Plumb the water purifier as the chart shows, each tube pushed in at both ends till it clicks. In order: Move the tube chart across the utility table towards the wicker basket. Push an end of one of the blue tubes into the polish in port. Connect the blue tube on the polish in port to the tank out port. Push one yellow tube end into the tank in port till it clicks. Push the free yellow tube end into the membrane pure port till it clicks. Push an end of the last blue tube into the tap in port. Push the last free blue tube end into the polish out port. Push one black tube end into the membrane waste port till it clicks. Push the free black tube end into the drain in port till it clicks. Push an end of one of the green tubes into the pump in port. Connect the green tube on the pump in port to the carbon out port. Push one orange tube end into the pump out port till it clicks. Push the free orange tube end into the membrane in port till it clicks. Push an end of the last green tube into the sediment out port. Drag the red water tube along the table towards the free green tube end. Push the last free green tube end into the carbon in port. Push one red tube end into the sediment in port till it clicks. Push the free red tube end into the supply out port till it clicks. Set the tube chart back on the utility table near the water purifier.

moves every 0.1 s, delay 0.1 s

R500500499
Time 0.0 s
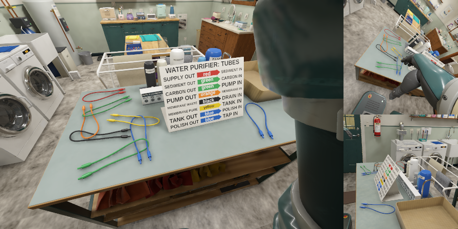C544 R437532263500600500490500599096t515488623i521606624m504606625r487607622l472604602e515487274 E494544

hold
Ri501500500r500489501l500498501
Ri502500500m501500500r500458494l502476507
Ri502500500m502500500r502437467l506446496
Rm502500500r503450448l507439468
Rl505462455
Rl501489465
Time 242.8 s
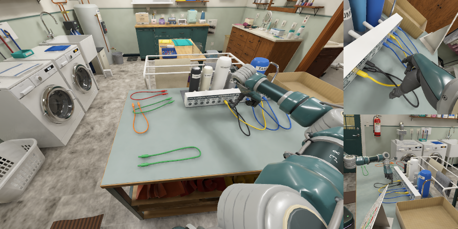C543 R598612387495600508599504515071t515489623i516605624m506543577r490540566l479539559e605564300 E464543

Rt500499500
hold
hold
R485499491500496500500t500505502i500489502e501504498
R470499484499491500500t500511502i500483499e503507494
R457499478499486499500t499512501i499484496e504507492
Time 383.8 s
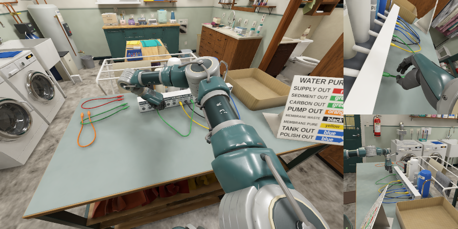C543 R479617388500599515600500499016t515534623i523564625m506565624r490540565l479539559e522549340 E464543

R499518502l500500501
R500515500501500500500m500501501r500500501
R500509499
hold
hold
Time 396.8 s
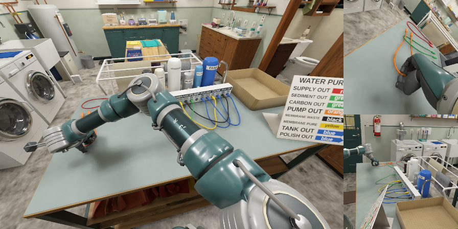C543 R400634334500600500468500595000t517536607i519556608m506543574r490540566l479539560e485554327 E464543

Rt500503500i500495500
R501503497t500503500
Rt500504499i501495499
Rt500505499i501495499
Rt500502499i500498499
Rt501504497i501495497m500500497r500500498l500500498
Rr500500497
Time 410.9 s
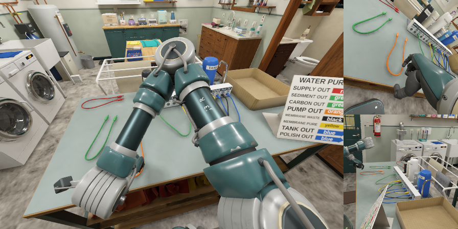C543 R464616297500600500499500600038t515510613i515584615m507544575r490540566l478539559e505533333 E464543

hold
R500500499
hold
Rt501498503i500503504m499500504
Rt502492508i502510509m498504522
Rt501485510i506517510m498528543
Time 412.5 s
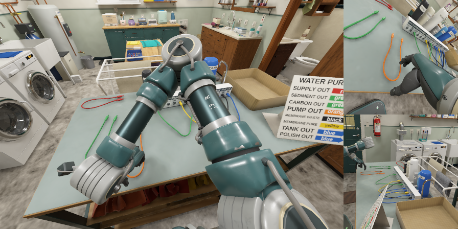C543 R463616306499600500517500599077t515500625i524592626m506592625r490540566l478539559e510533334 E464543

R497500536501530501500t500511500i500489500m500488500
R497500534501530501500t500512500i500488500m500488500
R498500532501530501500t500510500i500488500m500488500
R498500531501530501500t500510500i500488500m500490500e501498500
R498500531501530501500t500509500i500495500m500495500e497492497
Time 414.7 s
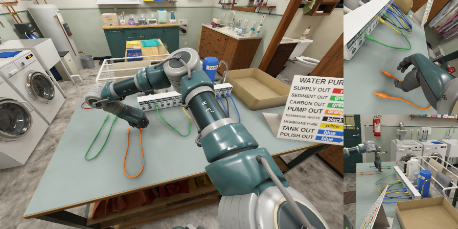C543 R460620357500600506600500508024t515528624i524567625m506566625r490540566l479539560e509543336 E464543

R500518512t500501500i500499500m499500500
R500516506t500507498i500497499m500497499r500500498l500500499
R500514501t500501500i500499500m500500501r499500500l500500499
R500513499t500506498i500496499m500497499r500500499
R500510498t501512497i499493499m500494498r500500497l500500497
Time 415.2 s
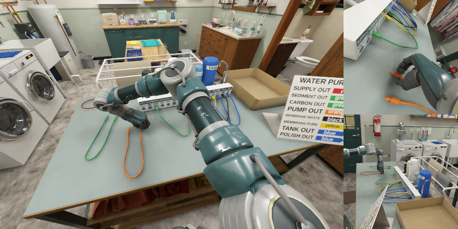C543 R460628361500600506600500508017t515532624i524564625m506564625r490540566l479539559e508548337 E464543

Rt500499500i500501500m500499500r500500501l500500501
R499502498t500503500i500499500m500498500r500500499l501500500
Rt501510497i499495499m500495499r500501498l500501498
Rt501515495i499493498m500494498r500500497l501500497
Rt501513495r500500497l501500498
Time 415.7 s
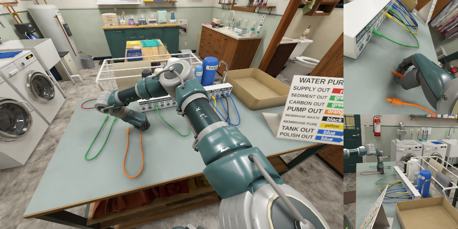C543 R460629361500600506600500508010t516536623i523561625m506561624r490541563l479540557e507549337 E464543

Rt501514495i499491497m499492497r500500497l501501498
Rm499492498l500500498
Rr500500497l500500498
Rr500501497l500500498
R499494498500499501500
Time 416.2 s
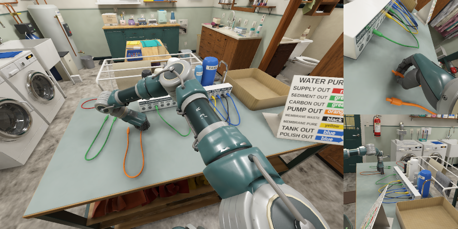C543 R460629361500600506600499508009t516537623i524560624m506560624r490540559l479540554e507549337 E464543

R500479497500499503500
R502461493500495504500r499501498l500501499
R504450488501486504500
R505446484501479502500e524462496
R505446482500475499500
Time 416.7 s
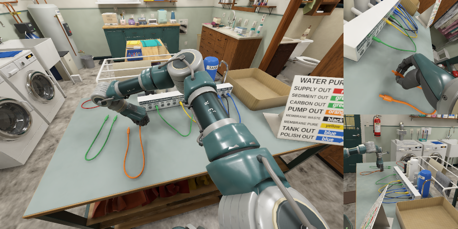C543 R461613358494600507598505521009t516537623i524560624m506560625r490542556l478541552e517536336 E464543

R506447481500473499500
R507449480501471500500
R511450480501470501500e535471491
R513450480501470500500e537466485
R515451480501471499500e538469483
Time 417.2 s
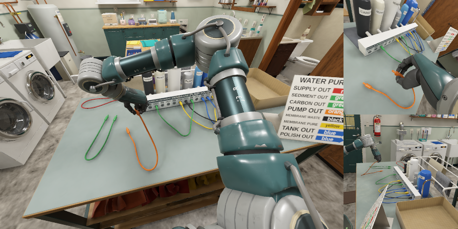C543 R465586349491600504575504567009t516537623i524560624m506560625r490542556l478541552e533519331 E464543

R517451479501473498500t501515495m500491496r500501499l500501499e539478484
R519452480501476498500e540486486
R521452481500479497500e538489485
R520457482500485498500e532484480
R517464484500493499500e524484481
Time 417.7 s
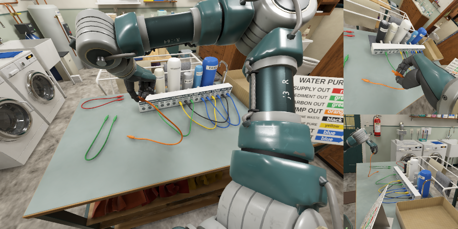C543 R475561340493600502539501592008t515536623i524560624m506560625r490543555l478542551e553509322 E464543

R511476489500498499500
R505489495
hold
hold
hold
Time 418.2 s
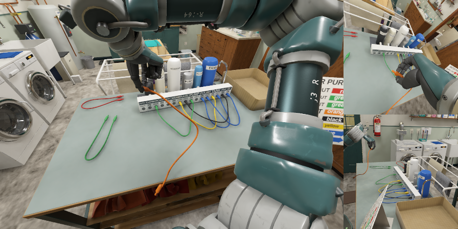C543 R479553337494600502536500593008t515536623i524560624m506560625r490543555l478542551e556506319 E464543

hold
hold
hold
hold
hold
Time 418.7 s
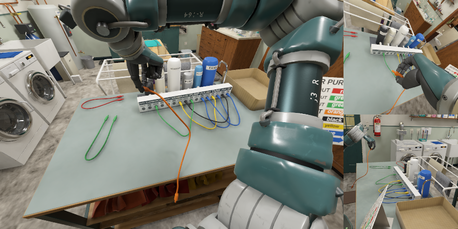C543 R479553337494600502536500593008t515536623i524560624m506560625r490543555l478542551e556506319 E464543

hold
hold
hold
hold
hold
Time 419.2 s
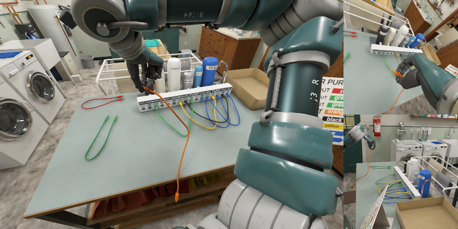C543 R479553337494600502536500593008t515536623i524560624m506560625r490543555l478542551e556506319 E464543

hold
hold
hold
hold
hold
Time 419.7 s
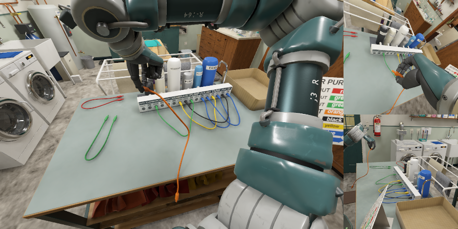C543 R479553337494600502536500593008t515536623i524560624m506560625r490543555l478542551e556506319 E464543

hold
R498498500
R493494511500499500500
R488490524500498500500
R484487533500497500500
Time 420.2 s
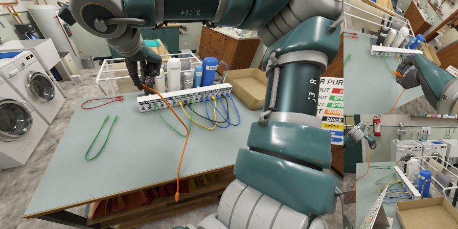C543 R476551342494600502535501594008t515536623i524560624m506560625r490543555l478542551e554507320 E464543

R482485537501497500500
R481484537501496500500e484499503
R482484537501496500500e482498503
R482484537501496500500e481500504
R482484538501496500500e478501505
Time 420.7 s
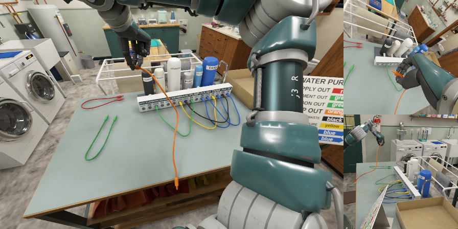C543 R467543362494600501528501596008t515536623i524560624m506560625r490543555l478542551e545506322 E464543

R482484538501496500500e476502504
R482484537501497500500i499493498m499490495e474502504
R484486533501498500500e474503503
R486488527501498501500
R492493515
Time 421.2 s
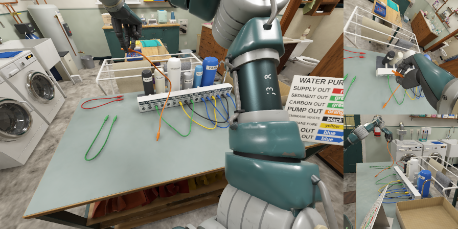C543 R458535381494600501523501597008t515536623i524560625m506560624r490543555l478542551e532507324 E464543

R497497504
hold
hold
hold
hold
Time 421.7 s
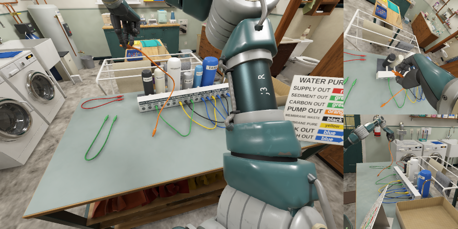C543 R458535382494600501523500597008t515536623i524560625m506560624r490543555l478542551e530507324 E464543

hold
hold
hold
R511509493
R523519488
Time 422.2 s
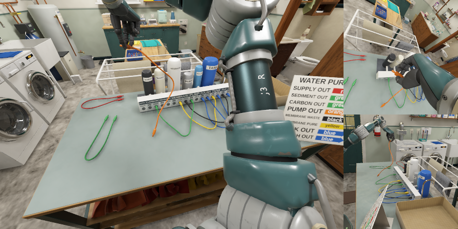C543 R461538381494600502523500597008t515536623i524560625m506560624r490543555l478542551e533508324 E464543

R534528485
R537531483500501500500
R537533483499505500500
R537533483499510500500
R537534485499513499500e531513499
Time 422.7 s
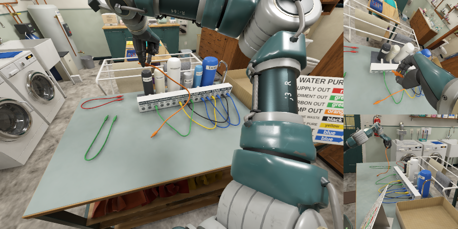C543 R478553374493600502530500595008t515536623i524560625m506560624r490543555l478542551e554515325 E464543

R538534487499515500500e529514498
R539534489499516500500
R540534490499516500500
R540534491499517500500
R540534493499518500500
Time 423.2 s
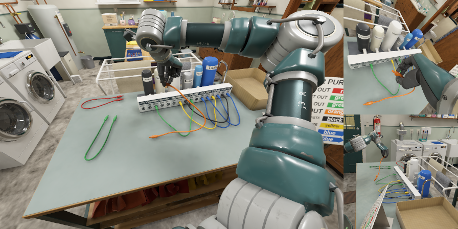C543 R501573369493600503558502581008t515536623i524560625m506560624r490543555l478542551e569524324 E464543

R540534496499518500500
R540534498499518500500
R540534502500518500500e521522495
R539534505500518500500e520524495
R538533510500517500500e518528496
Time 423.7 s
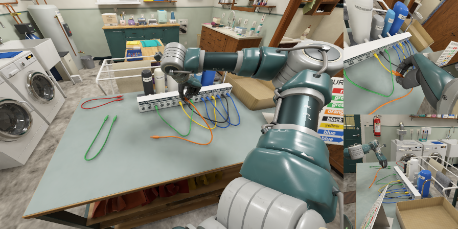C543 R520589370493600505579503561008t515536623i524560625m506559624r490543555l478542551e581536322 E464543

R538534514499517500500e516532497
R537533517500516500500e512527497
R537532520500515500500e509521497
R535530523501514500500e506517498
R533529524501512500500
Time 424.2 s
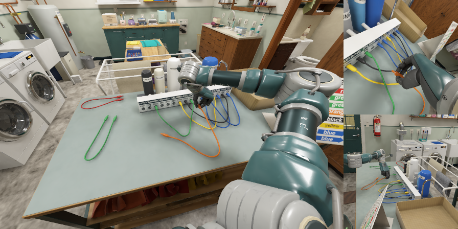C543 R541608382494600506594504534008t516536623i524560625m506559624r490543555l478542551e586549321 E464543

R528525522500508500500
R522519518e502510500
R513510510501501499500
hold
R499498499501500500500
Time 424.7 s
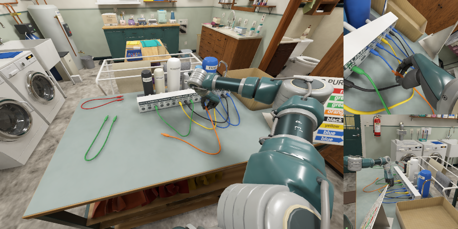C543 R548616388495600507596503529008t516536623i524560625m506559624r490543555l478542551e587553321 E464543

hold
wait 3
R500499498
R498502505
R495508517499499500500
R491512528
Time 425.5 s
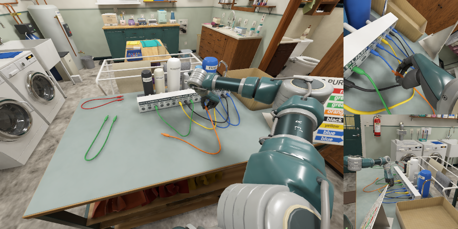C543 R547617392494600506595504530008t516536623i524560625m506559624r490543555l478542551e584552323 E464543

R490513533499498499500
R490511531
R492507525
R495503516500500500500
R498500507
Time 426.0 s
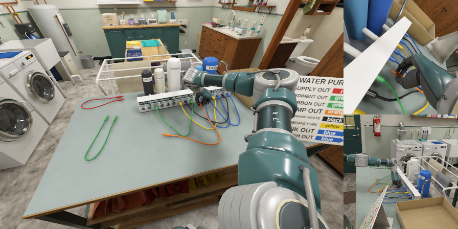C543 R543623406495600504595503531008t516536623i524560625m506559624r490543555l478542551e571551331 E464543

hold
R500499498
hold
hold
hold
R499499503
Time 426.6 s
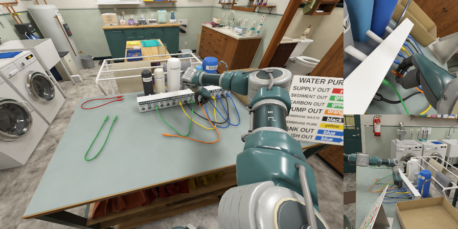C543 R543623407495600504595504531008t516536623i524560625m506559624r490543555l478542551e571551331 E464543

R498499508500499500500
R497499510
R497499508
R498499506
R498499504
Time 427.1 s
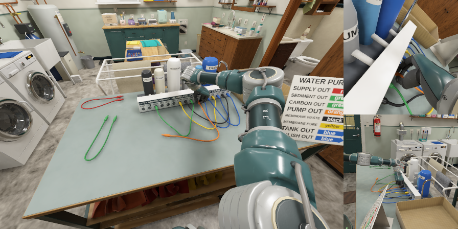C543 R542623411495600504595504532008t516536623i524560625m506559624r490543555l478542551e567552333 E464543

R499499502
hold
hold
Rt501520492i498492497m500489494
R499499500t502528486i497487495m499485492r500500501
R499499501501502500500t503529486i498486495m499485492
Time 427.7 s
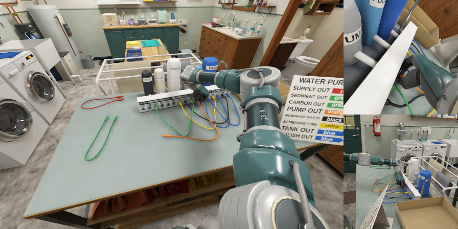C543 R541623412495600504595504532008t515537623i523560625m506559624r490543556l478542551e565552334 E464543

R498499502501503500500t503530486m499484492r500501500
R497499504501504500500
R497499505501505500500m501484491
R497499504
Rt507530485
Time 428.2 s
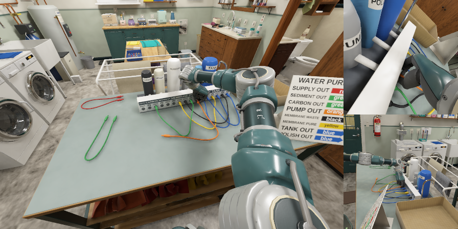C543 R541623414496600505597503525007t513537623i524558624m508559624r490543556l478542551e562552336 E464543

R497499502500500501500
Rm496485493
hold
Rt505524490i498491497m497488495
R498499499t502508497i499497499m500496498e498496500
